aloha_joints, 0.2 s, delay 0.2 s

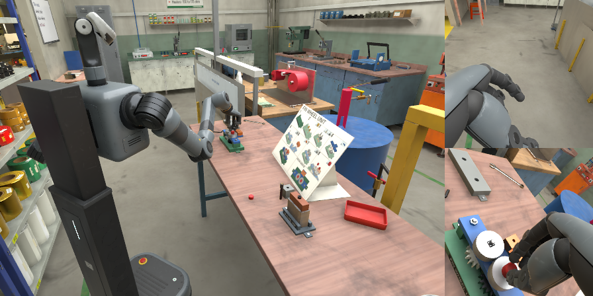R joints 35 13 -17 84 2 -82 36, 691 -174 935, 0 0 -100, 98 -19 0, 9, tips 17 33 123, 25 58 125, 6 59 125, -13 40 66. L joints -27 28 32 125 39 -63 60, 412 537 936, 50 -38 -78, -51 -86 9, 36, tips 17 -10 123, 27 -82 125, 6 -44 75, -13 -40 66. Torso joints 675. Base. Camera -499 -844 1485, 76 47 -44, 52 -86 -3
[-0.478, 0.489, 0.564, 2.181, 0.673, -1.093, 1.049, 0.38, 0.017, -0.010, 0.123, 0.027, -0.082, 0.125, 0.006, -0.044, 0.075, -0.013, -0.040, 0.066, 0.616, 0.220, -0.295, 1.470, 0.038, -1.433, 0.623, 0.09, 0.017, 0.033, 0.123, 0.025, 0.058, 0.125, 0.006, 0.059, 0.125, -0.013, 0.040, 0.066, 0.675, 0.000, 0.000, 0.000]

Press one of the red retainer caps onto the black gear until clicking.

[-0.478, 0.489, 0.564, 2.181, 0.673, -1.093, 1.049, 0.38, 0.017, -0.010, 0.123, 0.027, -0.083, 0.125, 0.006, -0.043, 0.075, -0.013, -0.040, 0.066, 0.613, 0.219, -0.296, 1.467, 0.036, -1.427, 0.625, 0.00, 0.017, 0.040, 0.123, 0.023, 0.052, 0.125, 0.006, 0.052, 0.125, -0.013, 0.040, 0.066, 0.675, 0.000, 0.000, 0.000]
